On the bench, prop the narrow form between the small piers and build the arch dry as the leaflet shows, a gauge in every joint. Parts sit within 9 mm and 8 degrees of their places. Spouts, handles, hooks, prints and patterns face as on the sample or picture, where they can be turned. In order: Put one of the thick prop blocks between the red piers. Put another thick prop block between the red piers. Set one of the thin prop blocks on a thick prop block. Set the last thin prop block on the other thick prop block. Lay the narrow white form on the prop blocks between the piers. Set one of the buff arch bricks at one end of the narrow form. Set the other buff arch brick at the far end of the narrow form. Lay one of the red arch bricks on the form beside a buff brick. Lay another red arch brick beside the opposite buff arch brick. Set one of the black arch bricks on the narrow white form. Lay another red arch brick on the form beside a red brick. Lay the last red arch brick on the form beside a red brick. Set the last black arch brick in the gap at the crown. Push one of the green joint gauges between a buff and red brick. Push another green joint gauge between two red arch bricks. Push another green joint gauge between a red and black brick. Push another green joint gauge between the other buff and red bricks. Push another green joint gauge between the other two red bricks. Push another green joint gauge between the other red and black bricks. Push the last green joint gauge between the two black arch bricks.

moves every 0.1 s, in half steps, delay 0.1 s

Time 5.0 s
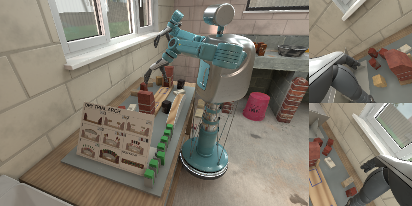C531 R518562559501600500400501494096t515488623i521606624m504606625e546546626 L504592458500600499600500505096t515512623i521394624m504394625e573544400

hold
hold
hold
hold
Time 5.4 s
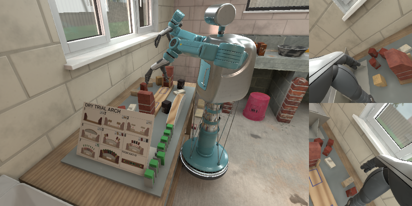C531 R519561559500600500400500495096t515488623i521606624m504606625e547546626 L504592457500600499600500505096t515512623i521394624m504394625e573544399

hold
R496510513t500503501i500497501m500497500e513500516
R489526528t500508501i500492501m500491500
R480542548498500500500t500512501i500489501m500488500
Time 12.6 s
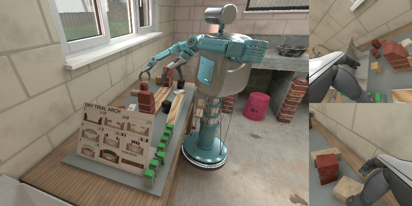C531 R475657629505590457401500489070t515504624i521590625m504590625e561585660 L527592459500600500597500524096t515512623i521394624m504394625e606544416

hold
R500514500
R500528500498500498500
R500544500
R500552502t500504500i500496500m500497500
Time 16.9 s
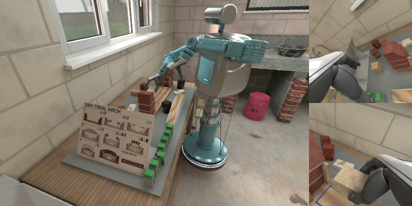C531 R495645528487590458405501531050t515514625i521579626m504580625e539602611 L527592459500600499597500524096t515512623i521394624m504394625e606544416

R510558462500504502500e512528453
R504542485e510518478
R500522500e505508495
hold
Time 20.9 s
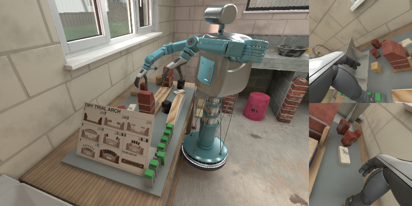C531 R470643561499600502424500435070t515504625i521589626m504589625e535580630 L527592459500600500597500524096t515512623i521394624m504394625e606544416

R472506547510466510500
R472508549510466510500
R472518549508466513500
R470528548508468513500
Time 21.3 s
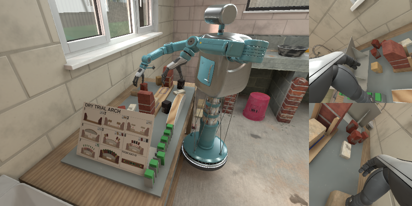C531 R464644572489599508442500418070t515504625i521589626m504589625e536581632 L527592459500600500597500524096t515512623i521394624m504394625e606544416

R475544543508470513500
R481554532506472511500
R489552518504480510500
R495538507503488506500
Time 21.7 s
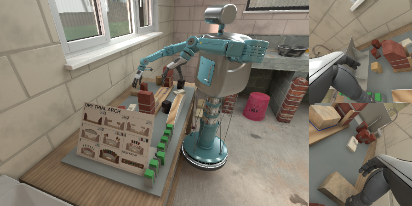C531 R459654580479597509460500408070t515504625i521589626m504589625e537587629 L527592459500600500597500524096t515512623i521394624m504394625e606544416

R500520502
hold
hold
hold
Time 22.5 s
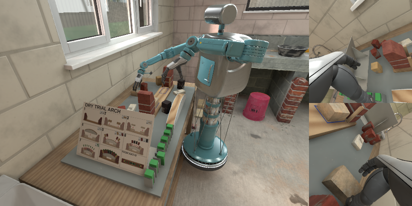C531 R458661580476597509464500407070t515504625i521589626m504589625e537592625 L527592459500600500597500524096t515512623i521394624m504394625e606544416

R500546500t500507500i500493500m500492500
R500532500t500511500i500490500m500488500
R500516500t500511500i500490500m500489500
Rt500509500i500496500m500495500
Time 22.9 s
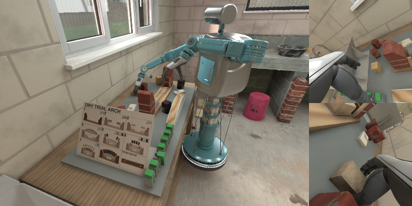C531 R458670580476597509465500406055t515511625i521582626m504580626e538596621 L527592459500600500597500524096t515512623i521394624m504394625e606544416

Rt500497500i500495500m500501500
Rt501506499i500495499m501497499
Rt502522497i500485498m501491498
Rt503537491i500477495m501486497
Rt503540489i499475494m500485496
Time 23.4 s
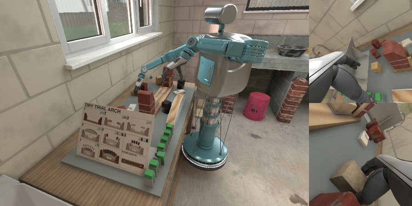C531 R458670581476597509464500407050t515513625i521578625m504578625e538596621 L527592459500600500597500524096t515512623i521394624m504394625e606544416

R500498500i499474494m500484496
R500480500t503537490i499476494m500485496e494484513
R498456500t502533492i500478495m500486497e494470527
R498420498t501528494i500481496m500488497e495456543
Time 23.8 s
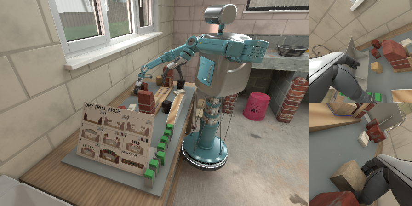C531 R458666581476597509464500407049t516513625i521578625m504578625e537593624 L527592459500600500597500524096t515512623i521394624m504394625e606544416

R502394498t500523496i500484497m500490498e494446550
R500382498t500519497i500487498m500491498e495440543
R500388500t500516497i500489498m500492498e495446533
R500412500t499515498i500490499m500493499e497460521
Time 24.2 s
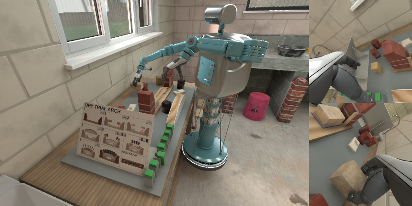C531 R458644581476597509464500407050t516512625i521578625m504578626e537581633 L527592459500600500597500524096t515512623i521394624m504394625e606544416

R500438500t500517498e498472512
R500466498t500523497i499486498m500491498e497484505
Rt500526495i499485497m500490497
hold
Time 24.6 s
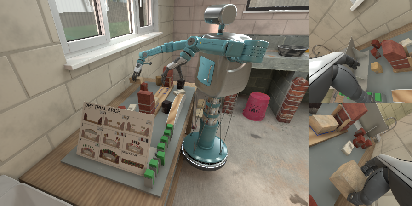C531 R458636581476597509464500407050t516512624i521578626m504578626e536578635 L527592459500600500597500524096t515512623i521394624m504394625e606544416

hold
Rt500524496
B500502494
B499504484
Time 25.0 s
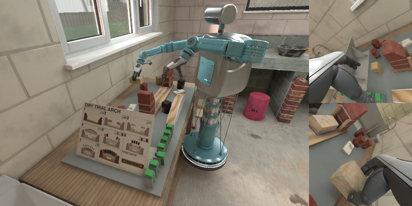C531 R458636581476597509464500407050t516512624i521577626m504577626e537578635 L527592459500600499597500524096t515512623i521394624m504394625e606544416

B499506473
B498509463
B498511453
Rt500523497i500486498m501491498 B498513444
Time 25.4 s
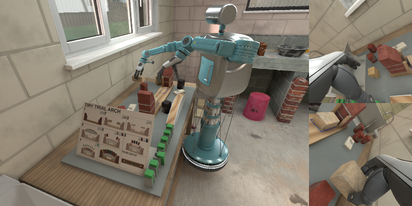C531 R465636597478597512454500411050t516512624i521577626m504577626e549578641 L519592468500600499599500513096t515512623i521394624m504394625e593544416

B497515437
B497517432
Rt500524496 B497518428
B497518425
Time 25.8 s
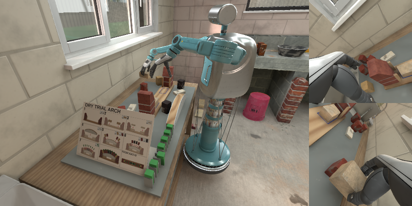C531 R482636623480597516436500423050t515512625i521577626m505578626e573578649 L508592486500600499600500492096t515512623i521394624m504394625e569544419

B497518424
B497518424
B497518427
B498517431
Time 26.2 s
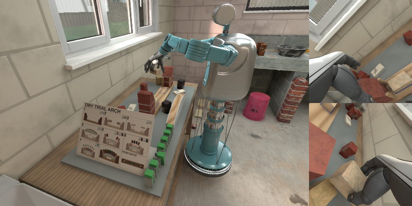C531 R507636648485597520420500440050t515512625i521577626m505578626e602578652 L501592508500600499595500469096t515512623i521394624m504394625e544544429

B498515437
Rt500523496 B498513444
B498511452
B498509462
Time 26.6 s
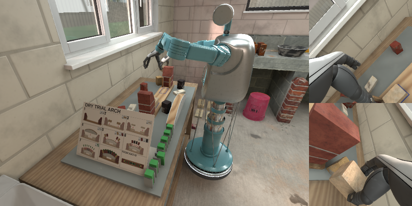C531 R529636663489597522411500455050t515512625i521577626m505578626e624578649 L498592526500600499588500452096t515512623i521394624m504394625e527544441

B498507472
B499504483
B500501493
hold
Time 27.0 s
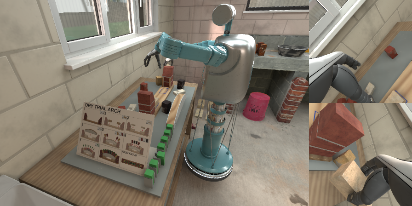C531 R538636666490597523408500461050t515512625i521577626m505578626e631578647 L498592532500600499585500447096t515512623i521394624m504394625e522544445

hold
hold
hold
hold
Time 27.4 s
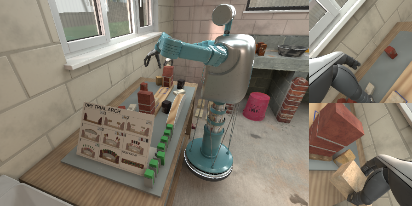C531 R537636666490597523408500461050t515512625i521577626m505578626e631578647 L498592532500600499585500447096t515512623i521394624m504394625e522544445

R500480498500502500500 L489514496t500498501i500502501m500503500
R500458498500504500500 L476530492498498502500t500492501i500508501m500508500
R499430494500508500500 L461548484494494503500t500489501i500511501m500512500
R498412490500512500500 L448564480492490503500t500488500i500513500m500512500
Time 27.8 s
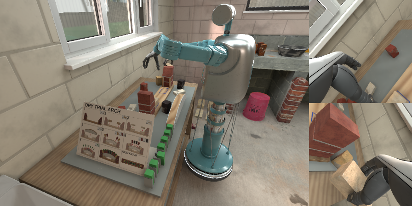C531 R537629666491597523407500464050t515512625i522577626m505578626e632574648 L493598530499600497586500449089t515505624i521402626m504401625e521547445

R496400478500516500500 L440576480491488506500t500496501i500501500m500501500
R494400466500518500500 L436582478489486508500t500483501i500510501m500505500
R489412445500522500500e496454503 L436582478487486508500t500496500i500503500m500504500e487522529
R483430426500524500500e488458498 L436582478485484507500t500488500i500509500e484520537
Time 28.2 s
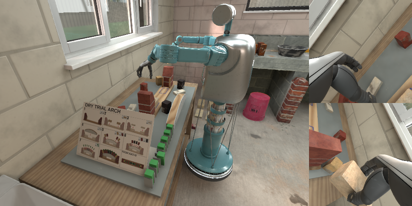C531 R536609659494597525403500477050t515512625i522577626m505578626e633565650 L479615526495599489591500458067t515491625i521412626m504408625e519552449

R480458408500524500500e474472492 L436582480485484507500t500506499i500497499m500501500e481526544
R477484398500526500500e463484488 L436582480485484507500t500504500i500498500m500501500e484532547
R476500395500526500500e453490484 L436582480485484507500t500505499e486536551
R476502395500526500500e443494477 L436584480485484507500e487540557
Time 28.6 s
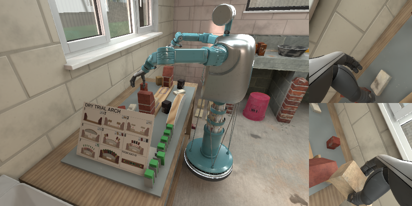C531 R531604638499597526400500495050t515512625i522577626m505578626e626561647 L465633521494597477595499469070t515495625i521410626m504410625e515559460

R478502394498528500500t501522496i499487497e436494470 L440586482487484506500e490546561
R478502394498526500500e431494463 L448590482487486506500e494554562
R478502394500524500500e426496456 L459592487489488504500e500560561
R478506396500524500500t502525496i500486498e424498448 L472590491490490504500e506562558
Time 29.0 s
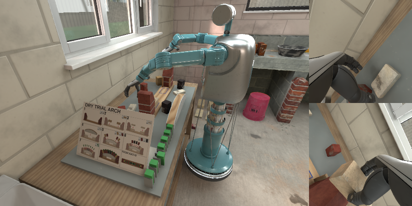C531 R527606616504597526401500514050t515512624i521577625m505578626e611560640 L454652517493594466598499479070t515495624i521410626m504410625e514570473

R479514398500522500500t502526495i500485497m500490497e425502440 L485572496494494503500e508550545
R479524402500520500500e428508435 L494548499
R484546418498518500500e441522441 L498524500500498502500
R487570437498514500500e457538450
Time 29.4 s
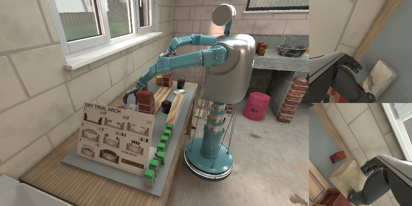C531 R522612595508597524404500529050t516512624i522577625m505577626e596563627 L452663516493593464598500483070t515495624i521410626m504410625e516578480

R494590466500510500500t500525496e476548468 L502500502500500500500
R498598488e491552481
R502602500e498554488
R500602500e502556488
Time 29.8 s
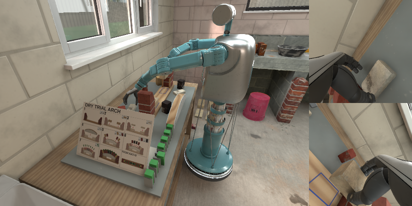C531 R521633591509597524406500534050t516512625i522577625m505577626e593574622 L452663517493593464598500483070t515495624i521410626m504410625e516578480

R500600500t500524496i499486498e501554484
R502592498e501548482
R502570500e502538486
R500546500e500526488 L500500500
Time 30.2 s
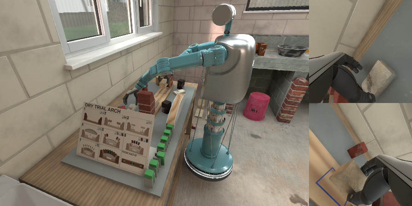C531 R522653591509597524406500534050t516512625i521577626m505577625e593585618 L452663517493593464598500483070t515495624i521410626m504410625e516578480

R500520500e499512494
Re500502498
Rt499523496m500491498
hold
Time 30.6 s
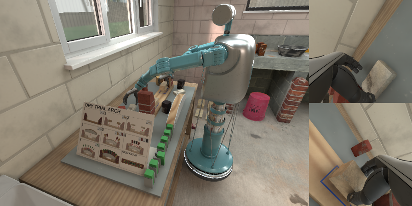C531 R521656591509597524406500533050t516512625i521577626m505577626e593586617 L452663517493593464598500483070t515495624i521410626m504410625e516578480

R500498500 L500502500
R498508502 L500510500
R498518502500498498500 L500522500
R500524500 L500536500
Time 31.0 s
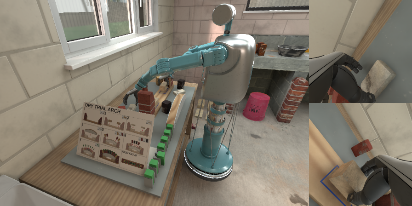C531 R521659591509597524406501533050t516512624i521577626m504578626e594588617 L452666517493593464598500483070t515495624i521410626m504410625e516580481

R500522500 L502546500t500496500i500501500m500503500
R502516500 L502540500t500490500i500507500m500508500
R500514500t500517498i500490498m500493498 L500528500t500487500i500510500m500512500
Rt500506500i500497500m500498500 L500514500t500494500i500510500m500511500
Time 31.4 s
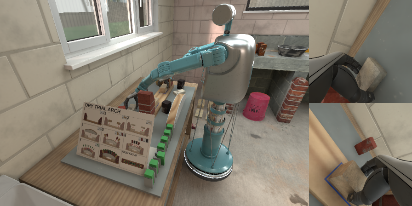C531 R521663592509597524405501533050t516512624i521577626m504577626e594590615 L452674517494593464598500483056t515488624i521416626m504417625e519586485

R502500498t500499500i500501500m500501500 Lt500501500i500504500m500505500
Rt500499500i500502500m500502500 Lt500495500i500503500m500502500
Rt500499500i500502500m500502500 Lt501477497i500511498m500506498
R500500500t500498500i500502500m500503500 Lt503462491i499521496m500511497
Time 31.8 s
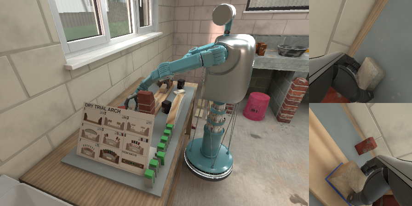C531 R521663591509597524405501533055t515509625i521579626m504579626e594590615 L452674517493593464598500483052t515487624i521420626m504420626e519587485

R500496500t500495500i500506500m500506500 Lt504460488i499524494m500513496
R500482500t500493500i500510500m500510500 Li499525494m500515496
R500462500t500496500 L498498498t503464490i500523495
R504434499e498460523 L500482498t503468492i500521496m501514497
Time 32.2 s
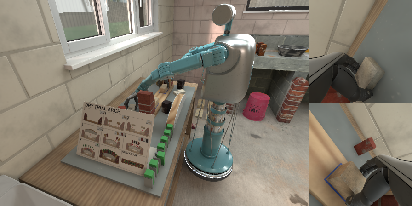C531 R521659591509597524405501533069t515504625i522588626m504588626e594588617 L452674517494593464598500482050t515485624i521420625m504420625e519587485

R512414498498502500500e501450530 L500460502t502472494i500518497m501512498
R532424497496504501500e512458536 L508432513500506500500t501476495i500515497m501510498
R554448495496506501500 L519414527500512500500t500480496i500512498m500508498
R576482493492512503500 L536416547500518500500t500483498i500510499m500508499e486438478
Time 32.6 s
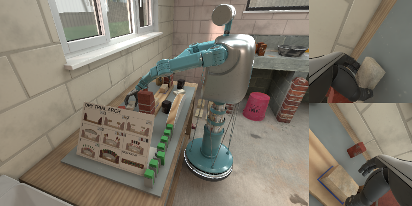C531 R528644590509597522406501535071t515504625i522590626m504590626e596580624 L454662519492593464598500478051t516485624i521420625m504420625e515578479

R588504493487518506500 L549428565500522500500t500484498m500507499e491446495
R582514494481524507500 L557444575498526500500t500482497i499511499m500508499e495460509
R568514495479528510500 L560454581500528500500t501479496i499512498m500509498e498470514
R556512495479528510500 L563460583500530498500t501477496i499514498e500474522
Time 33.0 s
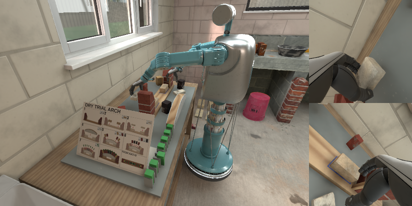C531 R545646589505600508413500550071t515504625i522590626m504590626e606585632 L465649534485593466592501460051t516486625i521420625m504420626e514568480

R548510496482528511500 L565462582500530498500t501475495i500515498m500510498e501476528
R542512499482528513500 L565464582500530500500t501474495i500516498e503478530
R538516500482528513500 L565464582500532500500e504482536
R532522499482528515500 L564464580500530500500e506480537
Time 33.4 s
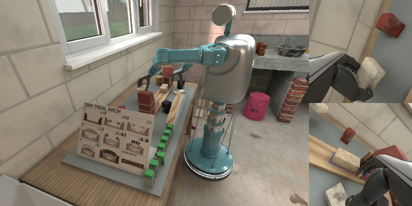C531 R554649588495600494426501567071t515504625i522590626m504590626e614591635 L479642552477593470580500440051t516486625i521421626m504420626e515564486

R528528497485528517500 L564464580500530498500e507482543
R524530498485528517500 L565462582500528498500e510482547
R520534501487528516500 L564464580500526500500e512484549
R514538502487528518500 L560462579502522500500e517480550
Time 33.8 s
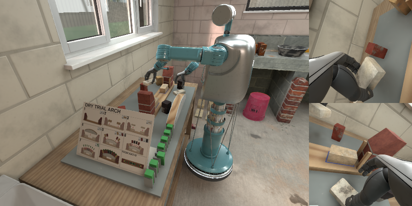C531 R558655587481597485441501581071t515504625i522590626m504590626e621599635 L492634570472593475566500425051t516486625i522421626m504420626e517560496

R512540500489526518500 L555468572502518500500t501475495i499515498
R508536499492520513500 L542474556500512500500
R504530499495512509500 L529484538500506500500
R500516500499506504500 L513490518
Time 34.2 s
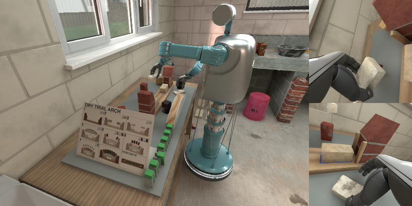C531 R560662587468593483454501589071t515504625i522590626m504590626e626605633 L502629582470593478558500419051t516486625i521420626m504420626e520558505

R500504500500502502500 L505496505
hold
hold
R500512500 L500498500
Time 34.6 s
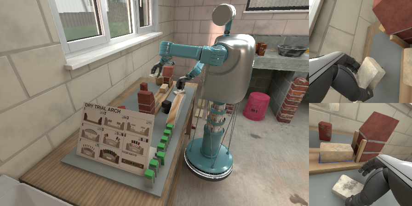C531 R560663587467593483455500589071t515504625i522590626m504590626e626606632 L502629583470593478558500419051t516486625i521420626m504420626e521558505

R500524500
R500538500e501510494
R500544500500498500500t500502500i500498500m500497500e501510492
R500540500t500508500i500493500m500492500e503512491
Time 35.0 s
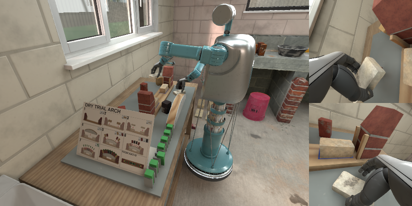C531 R559670587467593483454500589070t515504625i522589626m504589626e626608631 L502629583470593478558500419051t516486625i521420626m504420626e521558505

R502528500t500511500i500489500m500488500e503510493
R500514500t500511500i500489500m500489500
R500504498t500503500i500496500m500494500
Rt500504499i499497499m500498499
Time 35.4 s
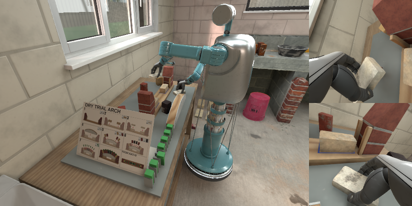C531 R560674587467593483454500589053t515512625i522580626m504580626e627609630 L502629583470593478558500419051t516486625i521420626m504420626e521558505

Rt501521497i499488498m500493498
Rt502536491i499478495m500488496
Rt503540489i499475494m500486496
R500500502i499474494m500485496
R500498502t503536491i500476495m500486497 Lt500476495i500514498
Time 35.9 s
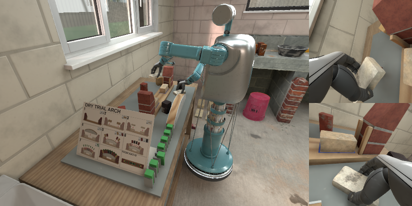C531 R560674587467593483454500589049t515514624i521579625m504579625e627610630 L502629583470593478558500419051t516486625i521420626m504420626e521558505

R500482502t502532492i500479496m500487497
R500460500t501528494i500482497m500489498
R498430500500496500500t501523496i500485498m500491498e493472517
R498406502502494498500t501519497i500488499m501492499e486458525
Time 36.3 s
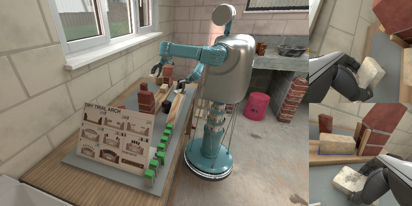C531 R560669587468593483454500589050t515514625i521578625m504579625e626607632 L502629583470593478558500419051t515486624i521420626m504420626e521558505

R501394506503492493500t501517498i500489499m501493499e485450529
R503390508505488493500t501515498i500490499e487446529
R505390515505486493500e491440530
R508394523505486491500t501519497i500489498e499436533
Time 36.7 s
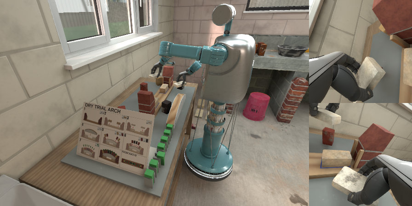C531 R560646588473595483447500585051t515513625i521578626m505579626e624595639 L502629583470593478558500419051t515486624i521420626m504420626e521558505

R515402538507486491500t501522497i499487498m500491498e518432537
R521410555507486491500t502523496i499486498e542428542
R527418566505486493500e564430542
R530424572505486493500e580434539
